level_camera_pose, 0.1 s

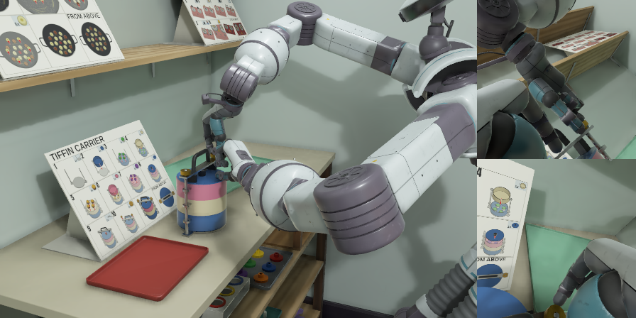R -65 437 1494, 0 100 0, -43 0 90, 18, tips 21 31 153, 23 85 154, 9 54 90. L -49 455 1390, -51 55 65, 20 82 -54, 3, tips 21 -42 153, 24 -75 155, 9 -54 93. Base. Camera 635, 0 29 96, 100 -1 0
R484609623500600500457500590018t500500500i500500500m500500500 L488614597449555565520582446003t500500500i500500500m500500500 B500500500

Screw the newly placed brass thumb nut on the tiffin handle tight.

R484609624500600499420501560019t501499500i500501500m500500503 L488615598449556565520582446020t502516503i499500500m499500500
